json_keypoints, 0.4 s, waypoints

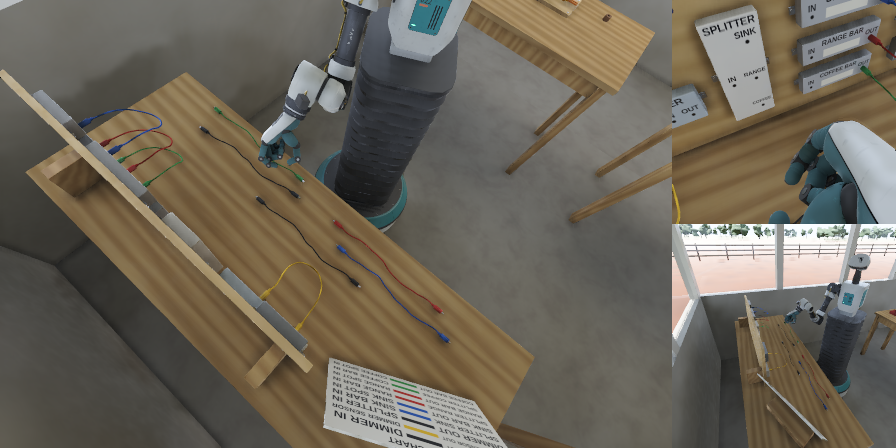R 532 -294 271, 53 34 -78, 34 -93 -17, 13, tips 17 27 106, 17 67 108, 7 44 74, -10 40 66, -21 40 59. Base. Camera 973 -148 1009, -39 3 -92, -19 98 11
{"arm": {"points": [468.3, -334.8, 364.1, 526.6, -278.9, 273.8, 537.7, -309.5, 268.1], "thumb": [17.1, 27.2, 106.4], "index": [17.3, 66.8, 107.5], "middle": [6.7, 43.6, 73.6], "ring": [-9.7, 40.0, 65.9], "little": [-21.1, 39.6, 59.1]}, "base": [0.0, 0.0, 0.000]}

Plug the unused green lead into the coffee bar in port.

{"arm": {"points": [401.7, -347.0, 250.6, 430.8, -286.4, 149.8, 453.5, -310.7, 147.3], "index": [17.1, 66.6, 107.4], "middle": [6.7, 43.5, 73.3], "ring": [-9.8, 39.9, 65.9], "little": [-20.8, 39.5, 59.1]}, "base": [-0.1, 0.2, 0.000]}
